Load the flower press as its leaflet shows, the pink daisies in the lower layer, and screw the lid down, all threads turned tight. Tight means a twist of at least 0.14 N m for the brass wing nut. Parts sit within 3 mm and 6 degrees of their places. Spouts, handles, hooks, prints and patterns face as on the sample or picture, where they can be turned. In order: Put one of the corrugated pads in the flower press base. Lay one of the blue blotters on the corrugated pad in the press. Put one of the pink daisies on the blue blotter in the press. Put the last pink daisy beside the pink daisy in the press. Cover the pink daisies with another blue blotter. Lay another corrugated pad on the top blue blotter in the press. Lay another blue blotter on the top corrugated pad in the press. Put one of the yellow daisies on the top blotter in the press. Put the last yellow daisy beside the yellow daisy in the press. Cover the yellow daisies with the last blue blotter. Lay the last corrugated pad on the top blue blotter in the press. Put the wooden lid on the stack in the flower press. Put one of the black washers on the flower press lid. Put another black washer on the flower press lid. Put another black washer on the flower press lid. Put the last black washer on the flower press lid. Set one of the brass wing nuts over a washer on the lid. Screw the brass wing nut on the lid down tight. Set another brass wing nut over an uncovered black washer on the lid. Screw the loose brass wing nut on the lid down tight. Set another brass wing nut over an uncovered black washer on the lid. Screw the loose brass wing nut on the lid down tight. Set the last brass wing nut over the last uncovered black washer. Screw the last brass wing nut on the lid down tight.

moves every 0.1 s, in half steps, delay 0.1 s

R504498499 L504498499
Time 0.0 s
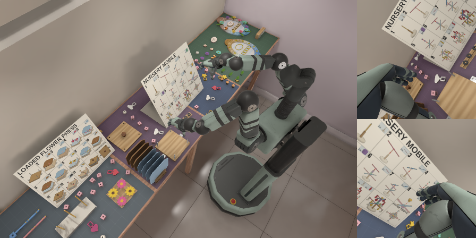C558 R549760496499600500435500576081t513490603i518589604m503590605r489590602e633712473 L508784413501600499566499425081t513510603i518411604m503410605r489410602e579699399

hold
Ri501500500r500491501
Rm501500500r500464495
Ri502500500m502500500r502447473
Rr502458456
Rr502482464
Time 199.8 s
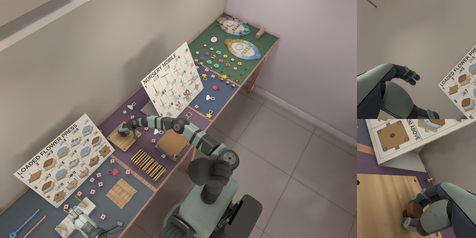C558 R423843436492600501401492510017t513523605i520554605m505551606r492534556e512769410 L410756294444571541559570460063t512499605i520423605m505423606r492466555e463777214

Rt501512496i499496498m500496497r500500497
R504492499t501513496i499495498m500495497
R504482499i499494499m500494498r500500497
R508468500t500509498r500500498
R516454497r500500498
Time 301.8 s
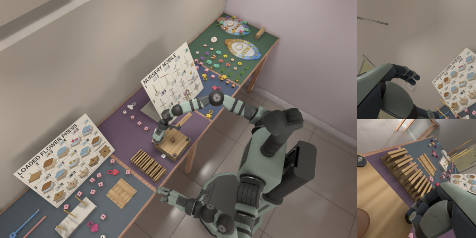C558 R481830417499600500445500417000t518537568i515540603m505537562r491534556e560760448 L492756315435571525567570476063t512499605i520423605m505423606r492466555e564777251

R503500497500470500500i500498499
R503498497500488500500i500499499
R501498498i500499499
R495498497i500501501
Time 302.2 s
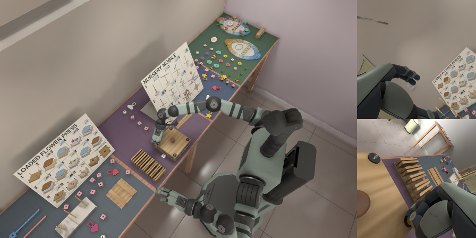C558 R481830416499600500464500407000t518537568i515538603m505537562r491534556e557763442 L492756315435572526567570476063t512499605i520423605m505423606r492466555e564777251

R482500497i499503501
R470500496i500502501
R468498497499502502500e489576432
R471496502i499508502e494574450
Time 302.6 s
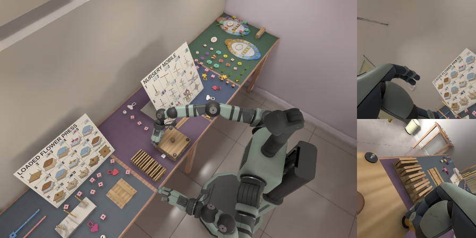C558 R479831415501600500464500407000t518536568i516532601m505537562r491534556e555770435 L493756315435571526567570476063t512499605i520423605m505423606r492466555e564777251

R474494505502500506500i498510504e502546472
Ri498512504
R477494507i497513504
Ri497515505
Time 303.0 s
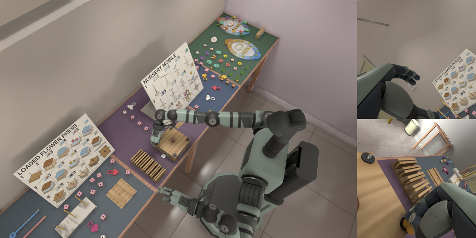C558 R479831414502600499464500407000t518535568i516529600m505537562r491534556e555780428 L494755315434571526567570476063t512499605i520423605m505423606r492466555e564778251

Ri496517505
R475494514505502509500t500501500i496518506e502458529
R480490516505502511500i496519506
R490508503499500498500i496521507
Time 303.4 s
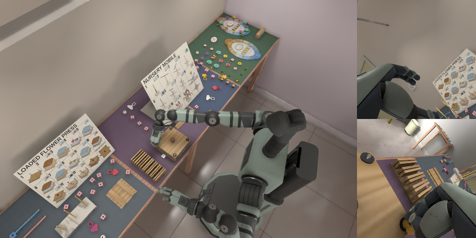C558 R479831414501600500464500407000t518535568i516529600m505537562r491534556e555777430 L494755315434571526567570476063t512499605i520423605m505423606r492466555e564777251

Ri496520506
R487508499500500500500i496522506
Ri495523507
Ri495525507
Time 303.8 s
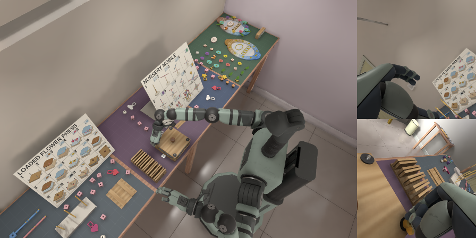C558 R479831414503600499464500407000t518535568i516530600m505537562r491534556e555775432 L493756315435571526567570476063t512499605i520423605m505423606r492466555e563777251

Ri495525507
R487508506502500506500i495526507
R495506510502500514500i495527507
R499506511504502520500i494528507
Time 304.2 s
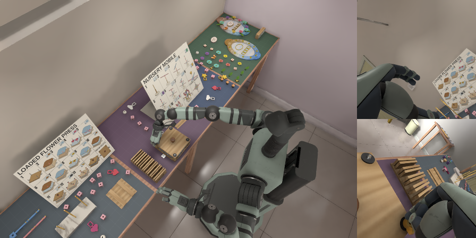C558 R479831414502600500464500407000t518535568i516530601m505537562r491534556e555772434 L494755315435571526567570476063t512499605i520423605m505423606r492466555e564777251

R502508508502500522500t500502500i495527506
R503508503503500526500i495527505
R502506499503500526500i495527504
R499502498501500518500i495526503
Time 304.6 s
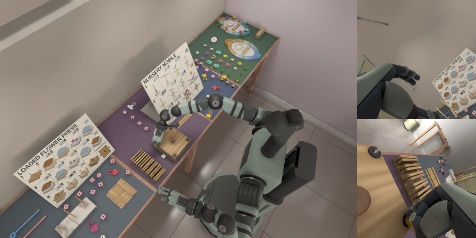C558 R480831416486599502464497407000t518537568i515539604m505537562r491534556e559760445 L493756315435571526567570476063t512499605i520423605m505423606r492466555e564778251

R495500497
R488500495499500504500
R484500494i496522502
R472500496i496522502
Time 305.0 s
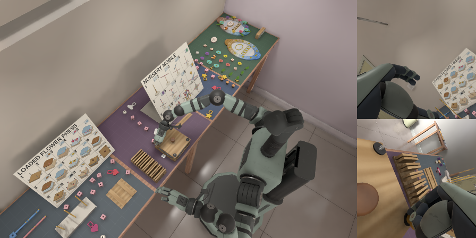C558 R480831416479598503465495407000t518537568i514542605m505537562r491534556e561757448 L493756315435571525567570476063t512499605i520423605m505423606r492466555e564777251

R459500495
R451500502i495524503
R445498510i494527504
R490508501499500498500i494528505
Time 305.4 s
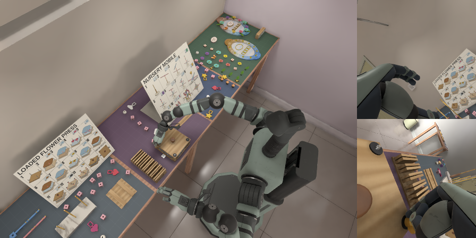C558 R479832415480598502466495406000t518537568i516535603m505537562r491534556e559761445 L494755315434571526567570476063t512499605i520423605m505423606r492466555e564777251

hold
Rt500501500i493530506
R491506505500500500500i493532506
R491506505i492533506
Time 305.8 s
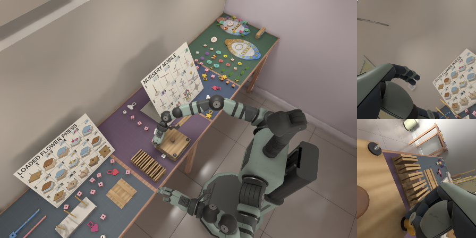C558 R479832414481598501466495406000t518536568i516532601m505537562r491534556e558763444 L494755315434571526567570476063t512499605i520423605m505423606r492466555e564777251

R488508501500500500500i492533505
R490502503502504506500
R498494507502506508500i492533504
R498482507499512504500i493532503
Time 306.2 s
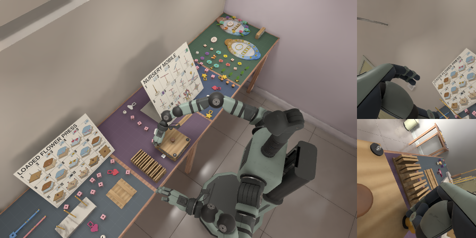C558 R480832415481598502466495406000t518537568i515537604m505537562r491534556e559759446 L493756315435571525567570476063t512499605i520423605m505423606r492466555e563777251

R493470504496522499500i493529502
R484458503494530495500i494525501
R476450505493532496500i494523500
R471458508493534498500i494521500
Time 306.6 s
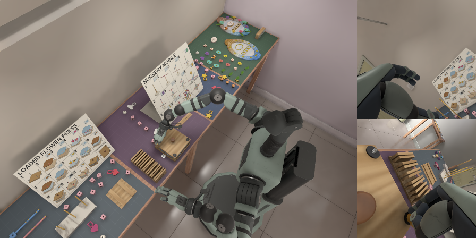C558 R481830417485599503453496412000t518537568i514547606m505537562r491534556e562754449 L492756315435572525567570476063t512499605i520423605m505423606r492466555e564777251

R467470509493536498500i494521501
R488500503496524493500i499499500
R499498502498510499500i502485498
Ri502483498
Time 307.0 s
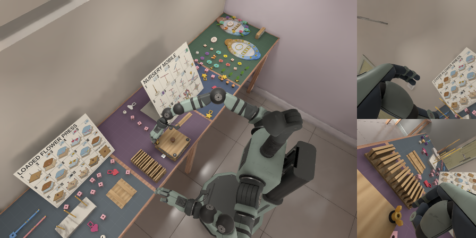C558 R476825418490599501435494424000t518537568i511561608m505537562r491534556e562753448 L492756315435572525568570476063t512499605i520423605m505423606r492466555e564777251

Ri502488498
Ri501494499
R502500499i501494498
hold
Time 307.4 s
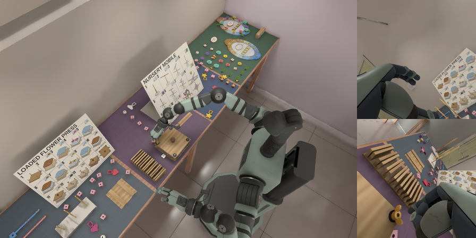C558 R477824418489599501434494425000t518537568i514545606m505537562r491534556e562752449 L493756315435571526567570476063t512499605i520423605m505423606r492466555e564777251

R504500501
hold
hold
hold
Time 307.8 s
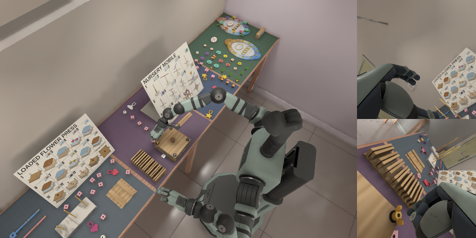C558 R477824418489599501434494425000t518537568i515540604m505537562r491534556e562752449 L492756315435571526567570476063t512499605i520423605m505423606r492466555e564777251

hold
Ri500502501
Rt500499511i499512503m500500507
Rt498488529i500528504m499506524
Rt496465535i502535502m499529539
Rt496455523i505535497m500548533
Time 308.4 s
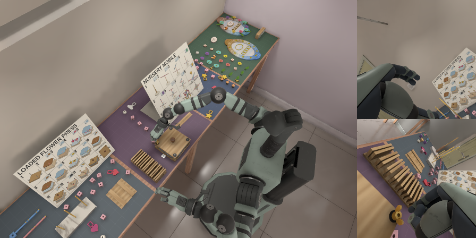C558 R477824418489599501434494425000t517536581i514553608m505537572r491534556e562752449 L492756315435571526567570476063t512499605i520423605m505423606r492466555e564777251

Rt497467508i505523496m501539518
Rt499482499i504513497m502524503
Rt500492498m501512499
Rt500496499m500507499
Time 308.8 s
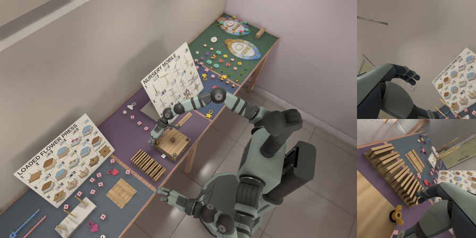C558 R477824418489599501434494425079t513493604i519587605m505582606r491534556e562752449 L492756315435571526567570476063t512499605i520423605m505423606r492466555e564777251

Rm500504500
hold
hold
R514498513t500503501i500497501m500496500
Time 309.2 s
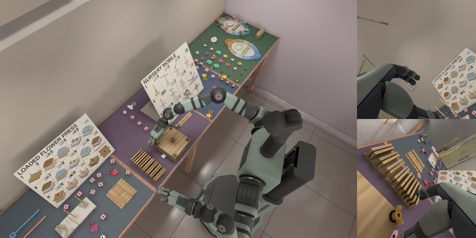C558 R477824418489599501434494425081t513489603i520589605m505590605r491534556e562752449 L492756315435571526567570476063t512499605i520423605m505423606r492466555e564777251

R527498530499500498500t500506501i500494501m500493500
R543496554497500497500t500509501i500491501m500490500
R558496573494500495500t500510500i500491499m500490500
R568498582494498493500t500510500i500495498m500489500
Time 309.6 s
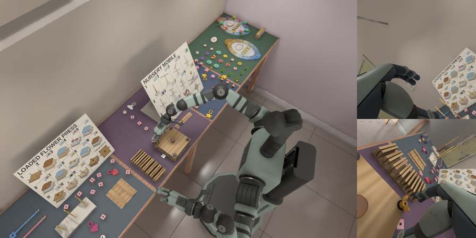C558 R483824426491600500434494425070t513497605i520579607m505581605r491534556e566750454 L492756315435571526567570476063t512499605i520423605m505423606r492466555e564777251

R570500582494498493500t500510500m500489500e549494563
R569502580494500493500t500511500i500497499m500489500
R569502580494500493500t500512500i500493500m500489500
R569504580494500495500t500511500i500490500m500489500
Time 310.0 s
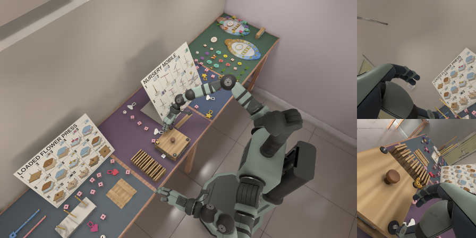C558 R498825443495600495434493425048t513510605i520573605m505567605r491534556e577747468 L492756315435571526567570476063t512499605i520423605m505423606r492466555e564778251

R571506581494500495500t500510500i500489500
R571506581493500496500t500508500i500489500m500495500
R571508581493502496500t500503500i500496500m500496500
R571510579493502496500t500502500i500496500
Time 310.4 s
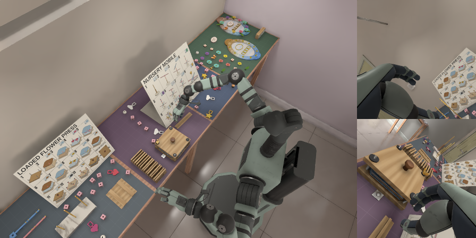C558 R513826460498600490434491425025t513521605i520560605m505558605r491534556e589747478 L492756315435571526567570476063t512499605i520423605m505423606r492466555e564778251

R571510579493502498500t500502499i500499500
R569508580491504498500t500510497i500495499m500496498r500500498
R568508576493504498500t500501500i500498500m501500500r501500500
R552506558496502499500t500501500m500499500r501500500
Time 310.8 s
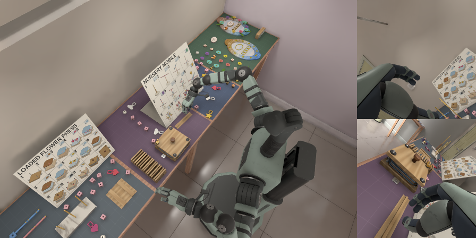C558 R527828476499599484432488428016t513527603i520557605m505554604r491534555e601749485 L492756315435571526567570476063t512499605i520423605m505423606r492466555e564778251

R534502538496502499500t501506498i500497499m500497499r500500499
R518500518t500497500i500499500m500501500r499500500
Rt499496501
Rt499494502m500503501r500500501
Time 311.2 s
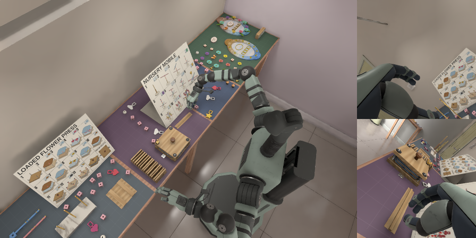C558 R534829483499598482431486428015t513527603i520555605m505554604r491534555e607750487 L492756315435571525567570476063t512499605i520423605m505423606r492466555e564778251

hold
hold
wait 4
R502498499 B498496500
B495483500
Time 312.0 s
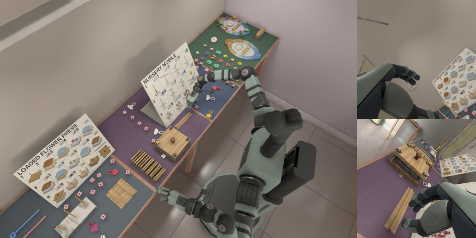C558 R534829483500598482431487429020t512523605i520556605m505556605r492534555e607750487 L492756315435571525567570476063t512499605i520423605m505423606r492466555e564778251

B492468499
B490457499
B489454499
B491461500
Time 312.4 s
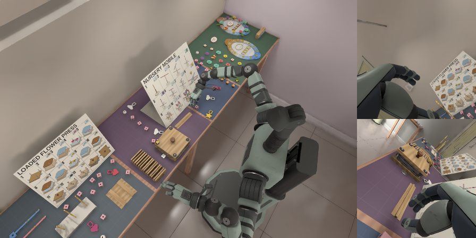C558 R541829492500598482431487429020t512523605i520556605m505556605r492534555e614750497 L499756324435571526567570476063t512499605i520423605m505423606r492466555e570777260

B495476500
hold
R492494486
hold
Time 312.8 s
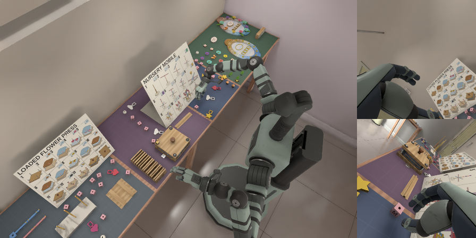C558 R548829504499598481431486429020t512523605i520556605m505556605r492534555e620750507 L507755337435571525567570475063t512499605i520423605m505423606r492466555e577778270

hold
hold
hold
hold
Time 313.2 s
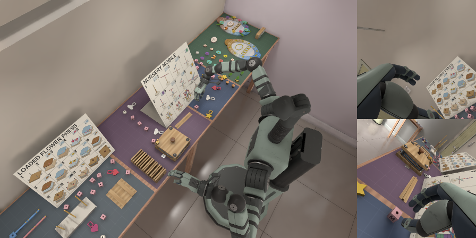C558 R547829502500598482431487429020t512523605i520556605m505556605r492534555e620750506 L505756334435571526567570476063t512499605i520423605m505423606r492466555e577778270

hold
hold
hold
R515500510
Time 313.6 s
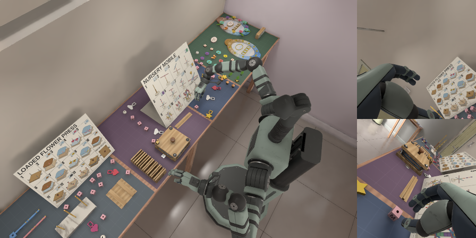C558 R547829502500598482431487429020t512523605i520556605m505556605r492534555e620750506 L505756334435571526567570476063t512499605i520423605m505423606r492466555e577778270

R532504524502502499500
R555506540504504501500
R574508554504504501500
R584510561504502501500
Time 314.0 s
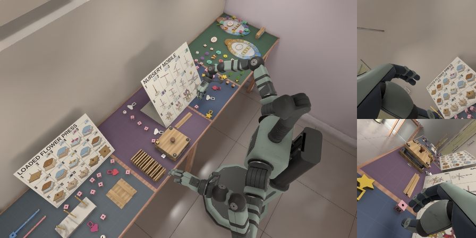C558 R553830507499599484430488429020t512523605i520556605m505556605r492534555e624750507 L505756335435572526567570476063t512499605i520423605m505423606r492466555e577778270

R585512565506502498500
R585512565506504498500
R585510563506504500500
R585510563506504500500
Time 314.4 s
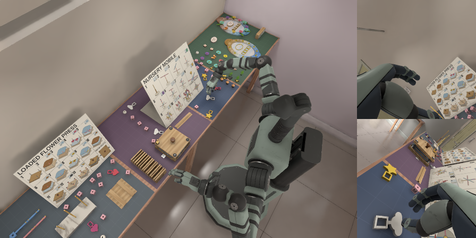C558 R571833521499599487428490431020t512523605i520556605m505556605r492534555e635749509 L506756335435571526567570476063t512499605i520423605m505423606r492466555e577778270

R585510565506504498500
R585512563506504498500
R585512563506504498500
R585510563506504500500
